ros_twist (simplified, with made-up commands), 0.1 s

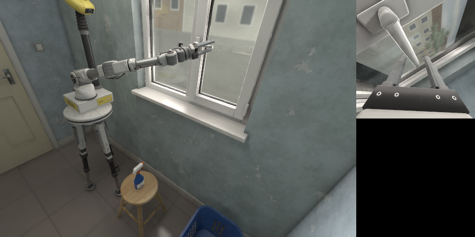R 747 432 1472, 50 83 25, 37 -47 81, 50. Camera 1188 -481 1616, -48 69 -55, 80 60 6

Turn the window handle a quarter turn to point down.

twist: {linear: {x: 0.000, y: -0.001, z: 0.000}, angular: {x: 0.00, y: 0.00, z: 0.00}}
gripper: {position: 0.010}
